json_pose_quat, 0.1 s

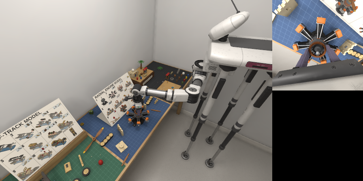R 641 422 133, -1 -1 -100, 53 -85 0, 55. Base. Camera 355 1085 965, 31 -70 -65, -92 -38 -3
{"arm": {"position": [0.641, 0.422, 0.133], "rotation": [0.002, 0.961, 0.276, -0.005], "gripper": 0.055}, "base": [0.000, 0.000, 0.000]}

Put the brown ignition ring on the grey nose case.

{"arm": {"position": [0.644, 0.423, 0.129], "rotation": [0.012, 0.960, 0.276, -0.044], "gripper": 0.050}}
